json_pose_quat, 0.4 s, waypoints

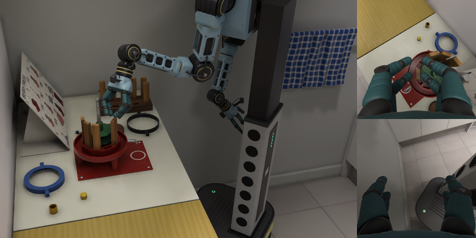R 45 -188 700, -51 -47 -72, -56 82 -13, 112, tips 19 -66 131, 19 66 131, -19 66 131, -19 -66 131. L 274 564 1058, -5 57 -82, 99 15 4, 18, tips 19 18 131, 19 -17 131, -19 -16 131, -19 16 131. Base. Camera -548 1636 1857, 40 -76 -52, -88 -48 3
{"right": {"position": [0.045, -0.188, 0.700], "rotation": [0.336, 0.251, -0.892, 0.168], "gripper": 0.112, "thumb": [0.019, -0.066, 0.131], "index": [0.019, 0.066, 0.131], "middle": [-0.019, 0.066, 0.131], "ring": [-0.019, -0.066, 0.131]}, "left": {"position": [0.274, 0.564, 1.058], "rotation": [0.214, -0.617, -0.728, -0.210], "gripper": 0.018, "thumb": [0.019, 0.018, 0.131], "index": [0.019, -0.017, 0.131], "middle": [-0.019, -0.016, 0.131], "ring": [-0.019, 0.016, 0.131]}, "base": [0.000, 0.000, 0.000]}

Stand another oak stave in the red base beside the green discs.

{"left": {"position": [0.328, 0.503, 1.096], "rotation": [0.200, -0.677, -0.672, -0.226], "gripper": 0.022, "thumb": [0.019, 0.019, 0.131], "index": [0.019, -0.019, 0.131], "middle": [-0.019, -0.019, 0.131], "ring": [-0.019, 0.019, 0.131]}}
